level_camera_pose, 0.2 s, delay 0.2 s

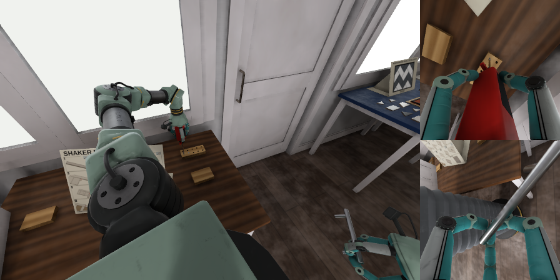R 352 489 104, -66 70 25, 68 71 -20, 7, tips 0 -12 132, 10 6 132, -9 6 132. L -160 564 651, 0 100 -1, -99 0 14, 41, tips 0 25 146, 26 -16 146, -26 -16 146. Base. Head 58 42. Camera 735, 0 67 74, 100 0 0
R588622276434570525568571480007t500500500i500500500m500500500 L460641413500600499401500514041t500500500i500500500m500500500 B500500500 E500500

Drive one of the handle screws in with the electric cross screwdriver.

R588622276434570525568571480000t501511493i480489480m517491485 L460634412500600499401500514026t500487495i468511484m532510484
